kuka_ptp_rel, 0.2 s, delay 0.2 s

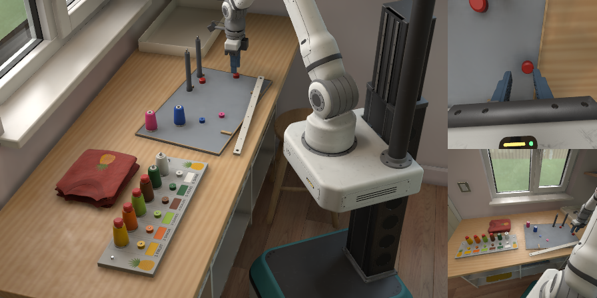R joints 79 36 101 0 43 -44, 166 -536 56, 0 0 -100, -57 -82 0, 35. Torso joints 457. Base. Camera 820 1350 1176, -24 -76 -60, -95 32 -2

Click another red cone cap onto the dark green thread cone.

PTP_REL {A1 0.02, A2 0.07, A3 -0.10, A4 0.01, A5 0.05, A6 -0.03}
